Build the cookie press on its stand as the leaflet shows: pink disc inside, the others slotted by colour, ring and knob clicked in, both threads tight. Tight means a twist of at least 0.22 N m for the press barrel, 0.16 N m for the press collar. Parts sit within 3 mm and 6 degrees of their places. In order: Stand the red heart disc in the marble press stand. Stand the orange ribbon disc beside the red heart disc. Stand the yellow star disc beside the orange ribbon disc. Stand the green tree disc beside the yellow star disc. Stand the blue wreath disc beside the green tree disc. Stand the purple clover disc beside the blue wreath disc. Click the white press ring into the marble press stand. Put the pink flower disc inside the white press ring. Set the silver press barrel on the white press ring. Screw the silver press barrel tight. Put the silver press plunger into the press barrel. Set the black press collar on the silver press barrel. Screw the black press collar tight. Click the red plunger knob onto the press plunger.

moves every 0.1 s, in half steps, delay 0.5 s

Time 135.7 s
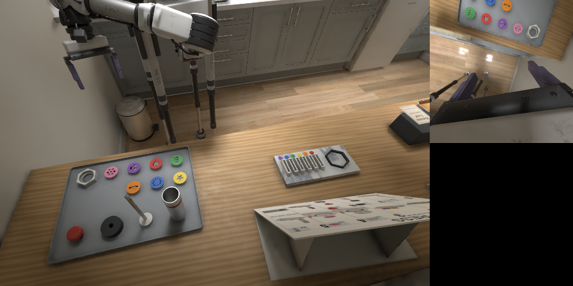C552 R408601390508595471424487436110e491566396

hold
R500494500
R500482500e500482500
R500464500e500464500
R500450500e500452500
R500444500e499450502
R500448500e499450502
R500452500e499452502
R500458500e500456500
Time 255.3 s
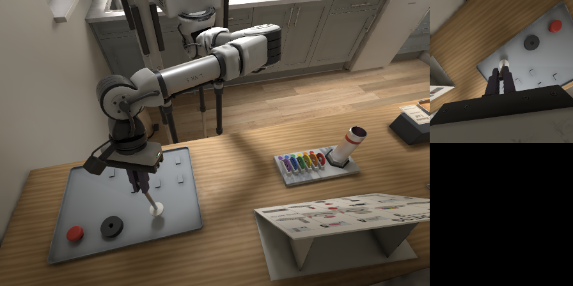C552 R458614303495596471401500516009e532563376

R606466536501478498500
R606468536500478500500
R606468536500478500500
R604468537500478500500
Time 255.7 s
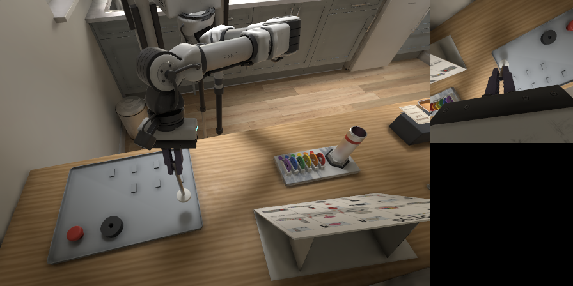C552 R479605310500596470400500500009e546563388

R603470536501478498500
R606470536501478498500
R606470536500478500500
R606470536500478500500
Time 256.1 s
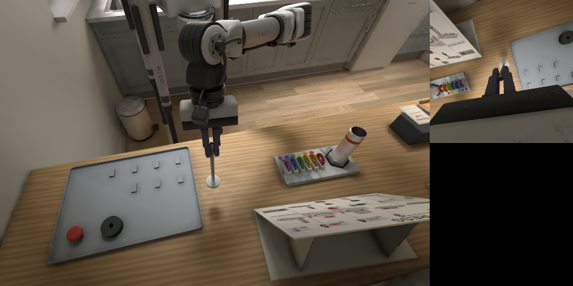C552 R501598317504595471401500484009e556561402

R606472536500478500500
R607474537500478500500e515504551
R607474537500478500500
R606474538501478498500
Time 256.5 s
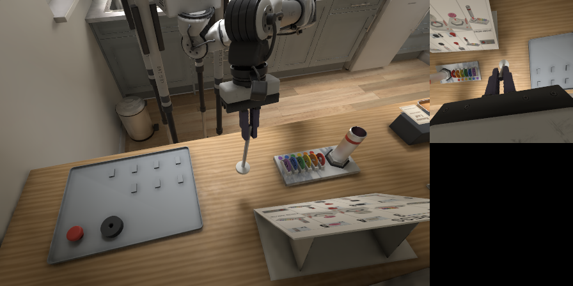C552 R523592325509596472405500469009e563559417

R606476538501478498500
R607476537500478500500
R607478537500478500500
R607480537500478500500
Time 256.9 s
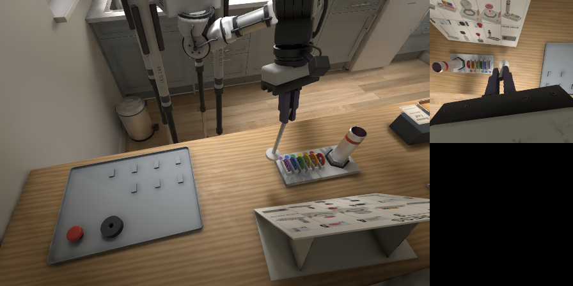C552 R545586332513596473411499454009e566559429

R607482537501478498500
R607484537501478498500
R603486536500478500500
R594496534498480499500
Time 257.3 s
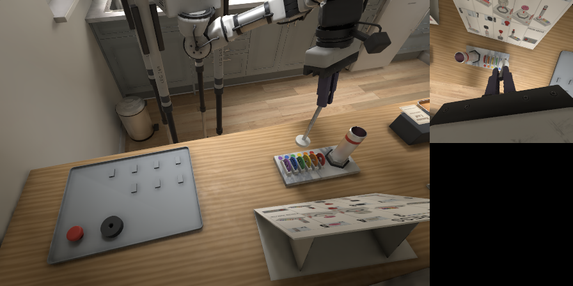C552 R567581340517596476419499441009e567559438

R581502528498482499500
R560508521500488500500
R538508513500492500500
R518504507
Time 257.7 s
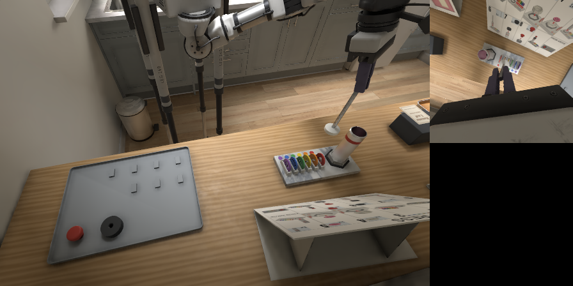C552 R589577348520596480429500429009e567557442

R506500502
hold
R498500499
hold
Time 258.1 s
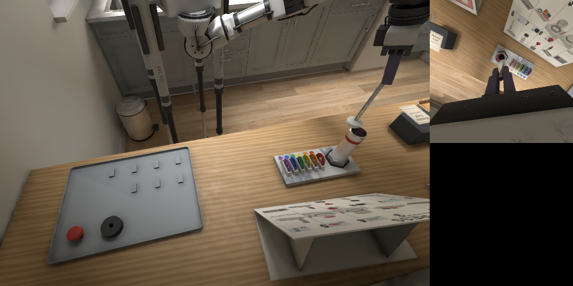C552 R606577354522596482439499421009e568558443

hold
hold
hold
R510508491
R521518484
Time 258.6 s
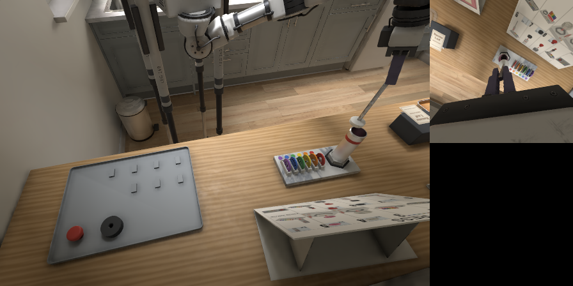C552 R609578355523596482440500420009e568558444

R522528482
R516530490
R507524495
R503518500
R500510500
hold
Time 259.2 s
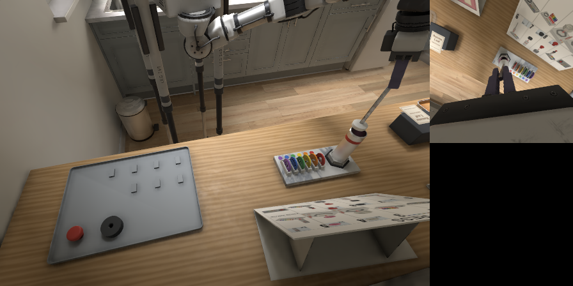C552 R611580353523596482440500420009e568559442

hold
hold
hold
hold
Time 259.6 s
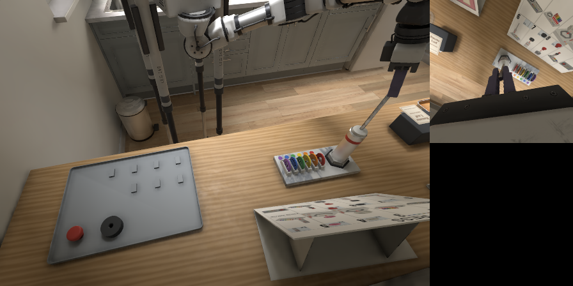C552 R613585352523596482440500420009e569562441

R502498501
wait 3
R500520500
R500544500
R500572500e514542517
R500588500
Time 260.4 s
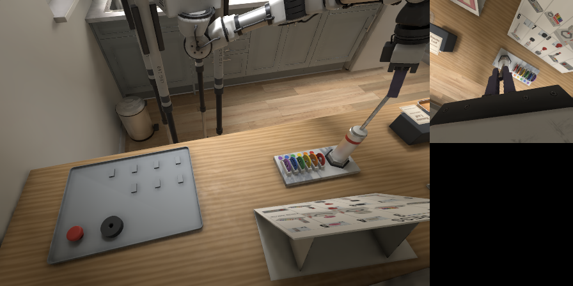C552 R613585352523596482440500420009e569562441

R500596500
R500594500
R500580500
R500562500
